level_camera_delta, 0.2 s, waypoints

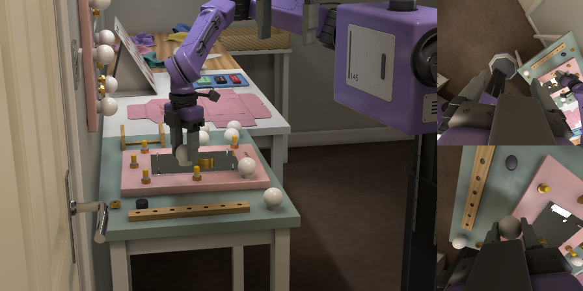R -93 547 1628, -1 100 0, -71 0 71, 46. L 122 208 1299, 0 100 0, -73 0 68, 94. Base. Camera 662, -1 31 95, 100 2 0

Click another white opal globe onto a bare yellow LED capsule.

R523509541500500499490 L500500500 B500500500
